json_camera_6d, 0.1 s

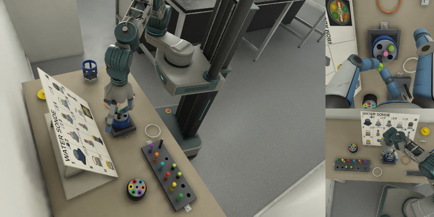R -181 4 849, -16 63 76, 96 29 -4, 7, tips 0 -14 156, 98 0 155, 0 13 157, -109 0 151. Camera 819, 16 -63 -76
{"arm": {"position": [-0.181, 0.004, 0.849], "rotation": [0.247, -0.718, 0.650, 0.955, 0.294, -0.038], "gripper": 0.007, "thumb": [0.000, -0.014, 0.156], "index": [0.098, 0.000, 0.155], "middle": [0.000, 0.013, 0.157], "ring": [-0.109, 0.000, 0.151]}}

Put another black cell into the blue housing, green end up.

{"arm": {"position": [-0.182, 0.007, 0.852], "rotation": [0.248, -0.718, 0.650, 0.955, 0.294, -0.039], "gripper": 0.000, "thumb": [0.000, 0.004, 0.146], "index": [0.097, 0.000, 0.156], "middle": [0.000, -0.015, 0.138], "ring": [-0.109, 0.000, 0.150]}}
